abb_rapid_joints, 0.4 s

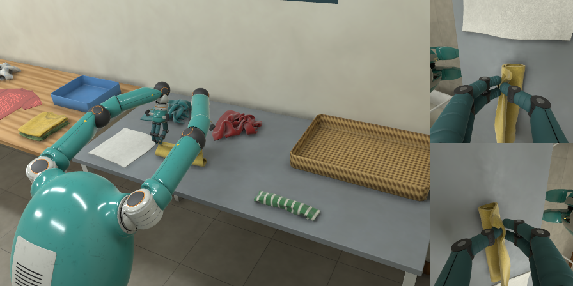R joints 132 34 -93 38 122 -108 -147, 603 -103 83, -35 2 -94, -94 0 35, 0, tips 0 -7 142, 12 9 145, -12 10 146. L joints 133 33 -96 38 -56 108 34, 598 88 83, -35 0 -94, 94 -1 -35, 0, tips 0 6 142, 12 -8 145, -12 -7 145. Torso joints 332. Base. Camera -638 -1022 1153, 69 45 -56, 49 -87 -10
T_ROB_R: MoveAbsJ [131.7,34.4,-93.5,37.7,121.7,-108.4,-146.8], vmax, fine, tool0;
T_ROB_R: g_MoveTo 0.0;
T_ROB_R: Set_thumb [0.0,-7.1,142.4];
T_ROB_R: Set_index [11.5,9.4,145.4];
T_ROB_R: Set_middle [-11.5,9.7,145.6];
T_ROB_L: MoveAbsJ [133.1,32.6,-96.4,38.1,-56.1,107.7,33.7], vmax, fine, tool0;
T_ROB_L: g_MoveTo 0.0;
T_ROB_L: Set_thumb [0.0,6.1,142.2];
T_ROB_L: Set_index [11.5,-8.0,145.4];
T_ROB_L: Set_middle [-11.5,-7.2,144.7];
Set_torso [331.6];
Set_base [0.0,0.0,0.0];

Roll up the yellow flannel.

T_ROB_R: MoveAbsJ [130.3,23.7,-96.0,15.3,120.6,-115.5,-158.1], vmax, fine, tool0;
T_ROB_R: Set_thumb [0.0,10.5,132.5];
T_ROB_R: Set_index [11.5,-6.3,138.1];
T_ROB_R: Set_middle [-11.5,-6.6,138.0];
T_ROB_L: MoveAbsJ [131.2,21.9,-97.9,15.5,-57.8,115.4,22.8], vmax, fine, tool0;
T_ROB_L: Set_thumb [0.0,-11.1,132.4];
T_ROB_L: Set_index [11.5,7.8,137.9];
T_ROB_L: Set_middle [-11.5,7.6,137.5];
Set_base [0.0,-0.2,0.0];
